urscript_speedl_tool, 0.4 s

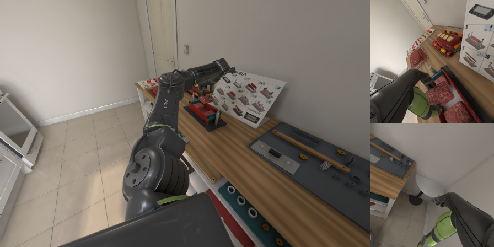R 339 132 -272, 0 100 0, 94 0 33, 96, tips 15 -12 123, 21 106 124, 4 106 125, -13 107 122, -28 104 102. L 135 340 731, -1 100 1, 46 1 -89, 44, tips 15 -15 125, 24 -74 126, 7 -74 125, -10 -42 58, -22 -41 52. Base. Head 71 37. Camera 498, 0 61 80, 100 0 0

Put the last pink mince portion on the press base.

speedl(in_tool([0.000, 0.001, 0.000, 0.00, 0.00, 0.00]), a=5) # right
rq_move(0) # right
set_thumb([0.000, 0.000, 0.000]) # right
set_index([0.000, 0.000, 0.000]) # right
set_middle([0.000, 0.000, 0.000]) # right
set_ring([0.000, 0.000, 0.000]) # right
set_little([0.000, 0.000, 0.000]) # right
speedl(in_tool([-0.008, -0.033, 0.085, 0.00, 0.00, -0.03]), a=5) # left
rq_move(178) # left
set_thumb([0.000, 0.000, 0.000]) # left
set_index([0.000, 0.000, 0.000]) # left
set_middle([0.000, 0.000, 0.000]) # left
set_ring([0.000, 0.000, 0.000]) # left
set_little([0.000, 0.000, 0.000]) # left
set_base([0.000, 0.000, 0.000])
set_head([0.00, 0.00])
